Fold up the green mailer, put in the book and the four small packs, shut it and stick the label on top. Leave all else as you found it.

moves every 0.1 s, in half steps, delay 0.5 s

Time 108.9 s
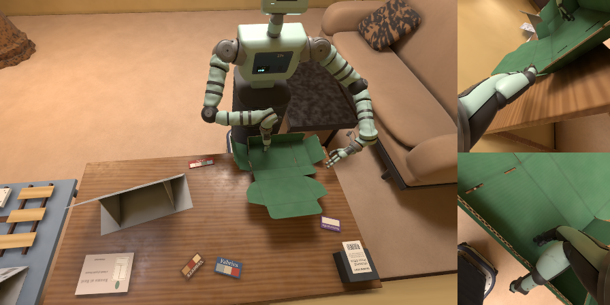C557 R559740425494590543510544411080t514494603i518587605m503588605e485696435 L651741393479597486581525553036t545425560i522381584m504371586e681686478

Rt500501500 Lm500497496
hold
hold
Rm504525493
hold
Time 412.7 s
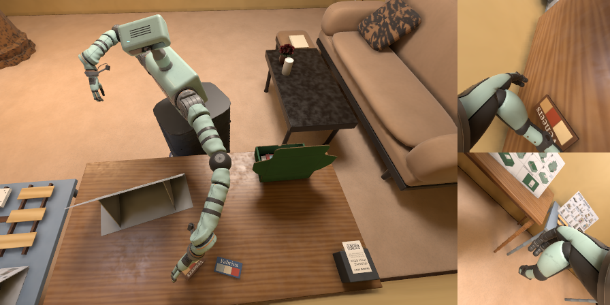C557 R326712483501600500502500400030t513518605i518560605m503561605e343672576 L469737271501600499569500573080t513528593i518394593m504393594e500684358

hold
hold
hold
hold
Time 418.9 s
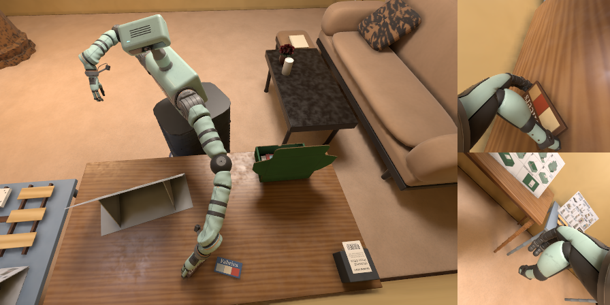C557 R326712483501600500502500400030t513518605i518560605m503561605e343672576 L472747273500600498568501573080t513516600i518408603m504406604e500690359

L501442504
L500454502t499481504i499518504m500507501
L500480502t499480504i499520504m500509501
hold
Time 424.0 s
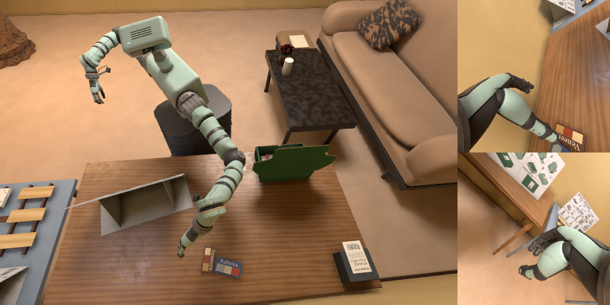C557 R331712472500600501502501400030t513518605i518560605m503561605e347671567 L479698279500600500569500573080t512510603i518411604m504411605e516687358

hold
hold
hold
hold
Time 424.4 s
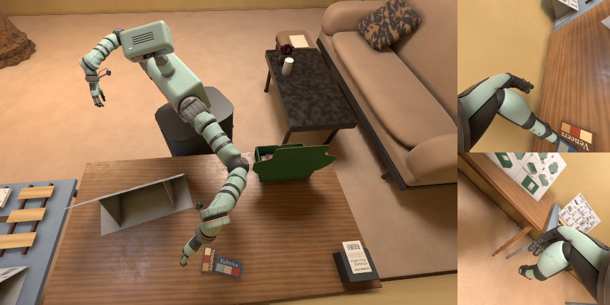C557 R330713473501600500502500400030t513518605i518560605m503561605e348672566 L478695281500600499569501573080t512510603i518411604m504411605e517687356

hold
hold
L506520503500514500500t500496501i500505501m500505500
L511538506500528500500
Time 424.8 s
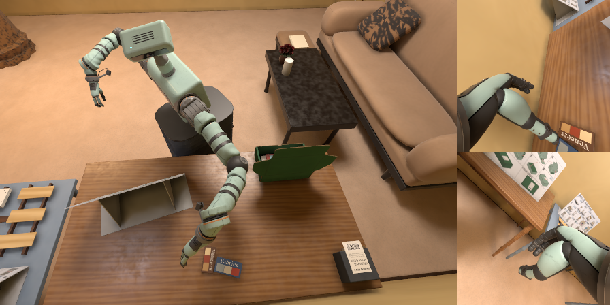C557 R331712472500600500502500400030t513518605i518560605m503561605e347672566 L478697279500600500569500573080t512510603i518411604m504411605e517687356

L513544508500534500500t500495501i500505501
L513542508500534500500t500494501i500503501m500501500
L513542508500532500500t501486502i500508502m500503501
L513542508500532500500t500497501i500502500m500501500
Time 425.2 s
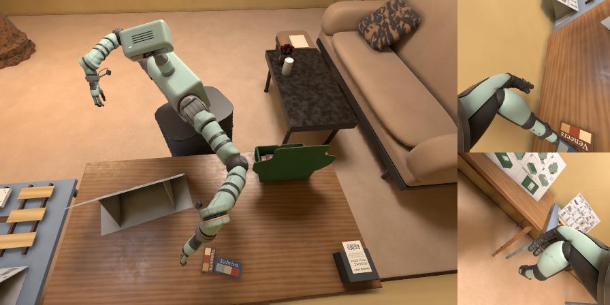C557 R331712472501600500502500400030t513518605i518560605m503561605e347672566 L479699280500600500574500567080t512508604i518414605m504413605e517688356

L513544508500534500500t500492501i500505501m500504500
L513542508500534500500t500507499i500496499m500500499
L513542508500532500500i500496499
L513542508500532498500
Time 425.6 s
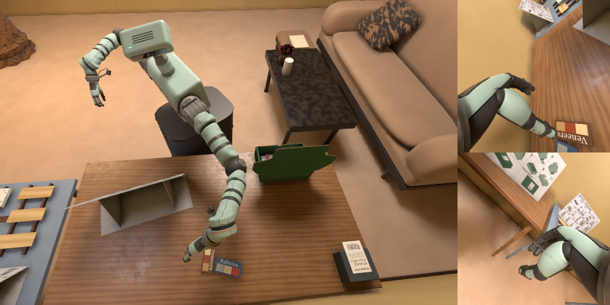C557 R331712472501600500502500400030t513518605i518560605m503561605e347672566 L481707281500600500587501549071t513501605i518419606m504416606e515693356

L513542508500532498500t500503499
L513542508500532500500
L513542508500532500500
L511538506500530498500
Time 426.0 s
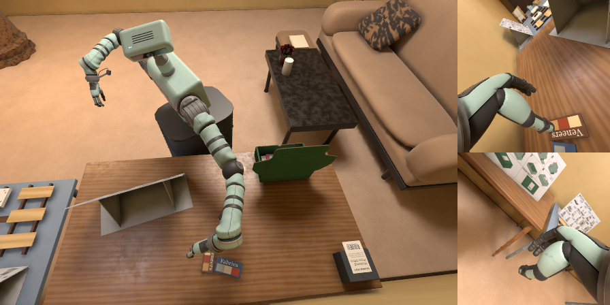C557 R331712472501600500502500400030t513518605i518560605m503561605e347672566 L485718282499600500598501522072t513503605i518418606m504417605e512695354

L508522503500518498500
hold
L499500504
L499500504498500500500
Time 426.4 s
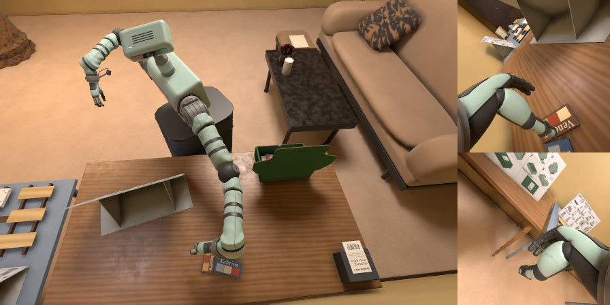C557 R331712472501600500502500400030t513518605i518560605m503561605e347672566 L487727283499600500600501499074t513504605i518417605m504417605e507695351

hold
hold
hold
hold
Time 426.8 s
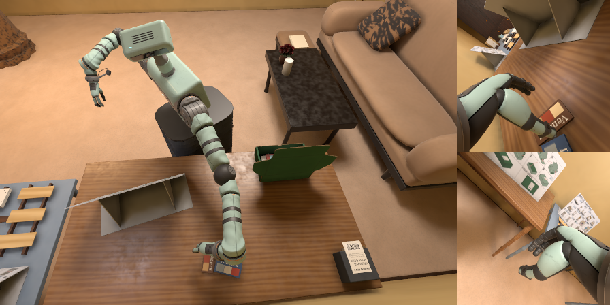C557 R331712472501600500502500400030t513518605i518560605m503561605e348672566 L488730284500600501600500491075t513504605i518417605m504417605e504694350

L502502502
hold
hold
L502500502
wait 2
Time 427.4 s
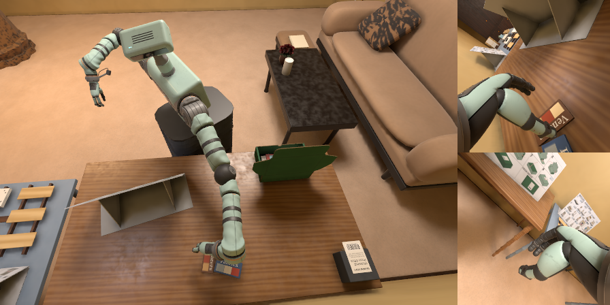C557 R331712472501600500502500400030t513518605i518560605m503561605e347672566 L488730284500600500600500491075t513504605i518417605m504417605e505694350

L501526504
L501550506
L501554504
L499550504
L499544504
L502540502
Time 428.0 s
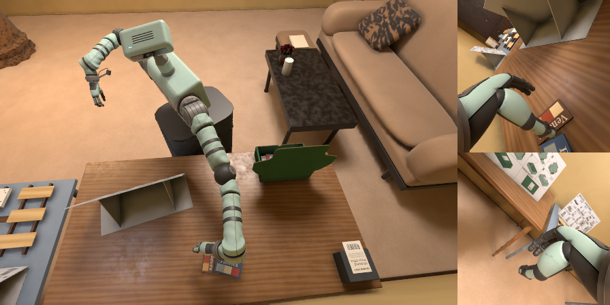C557 R331712472501600500502500400030t513518605i518560605m503561605e348672566 L488732284500600500600500491075t513504605i518417605m504417605e504695350

L502524502
L500508502
hold
hold
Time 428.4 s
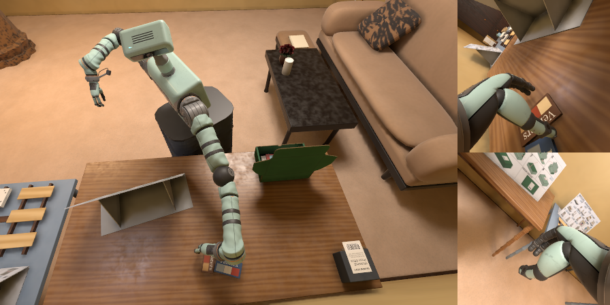C557 R331712472501600500502500400030t513518605i518560605m503561605e347672566 L488744284500600500600500491075t513504605i518417605m504417605e502700351

Lt500498500i500502500m500504501
Lt500492500i500508500m500509500
Lt500488500i500511500m500513500
Lt500489500i500511500m500512500
Lt500489500i500511500m500512500
